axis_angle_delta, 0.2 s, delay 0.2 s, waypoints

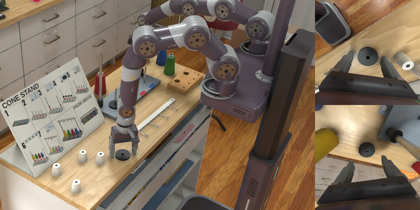R 660 -171 50, 23 13 -97, -50 87 0, 80. L 328 382 -4, 1 1 -100, 65 76 1, 80. Base. Camera -371 1495 1188, 37 -72 -59, -85 -51 9

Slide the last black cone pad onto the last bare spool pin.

right position: 0.0 0.0 -0.1; rotation: -0.14 0.50 -0.86 0.5
left position: 0.0 0.0 0.0; rotation: 0.60 0.80 0.07 0.2; gripper: 5.0
base: 0.0 0.0 0.0
